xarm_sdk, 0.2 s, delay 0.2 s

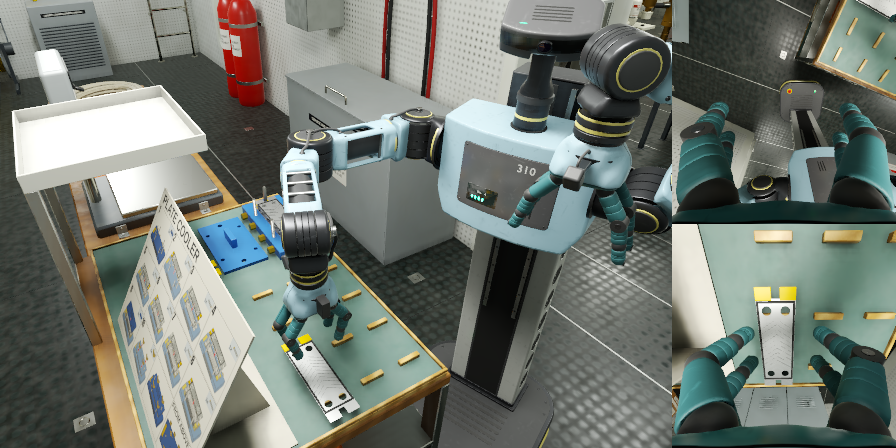R 558 -129 87, -2 -1 -100, -94 34 2, 61, tips 19 -38 131, 19 38 131, -19 39 131, -19 -38 131. L 372 176 341, 0 0 -100, 0 -100 0, 112, tips 19 66 131, 19 -66 131, -19 -66 131, -19 66 131. Base. Camera 969 270 710, -63 -53 -56, -63 77 -2
right.set_servo_cartesian([558.1, -129.2, 86.7, 179.1, -0.6, -110.0])
right.set_gripper_position(461)
right.move_thumb(18.8, -38.4, 130.8)
right.move_index(18.6, 38.4, 131.1)
right.move_middle(-18.6, 38.8, 131.2)
right.move_ring(-18.6, -38.2, 131.0)
left.set_servo_cartesian([372.4, 176.5, 340.7, -180.0, 0.1, 0.0])
left.set_gripper_position(850)
left.move_thumb(18.6, 66.1, 131.0)
left.move_index(18.6, -66.1, 131.0)
left.move_middle(-18.6, -66.1, 131.0)
left.move_ring(-18.6, 66.1, 131.0)
base.move(0.0, 0.0, 0.0)

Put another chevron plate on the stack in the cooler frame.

right.set_servo_cartesian([577.6, -102.4, 77.7, 180.0, -0.1, -110.0])
right.move_thumb(18.8, -38.5, 130.8)
right.move_index(18.6, 38.2, 131.1)
right.move_middle(-18.6, 39.2, 131.3)
right.move_ring(-18.6, -37.7, 131.1)
left.set_servo_cartesian([372.1, 176.5, 340.7, -180.0, 0.1, 0.0])
base.move(0.0, 0.1, 0.0)
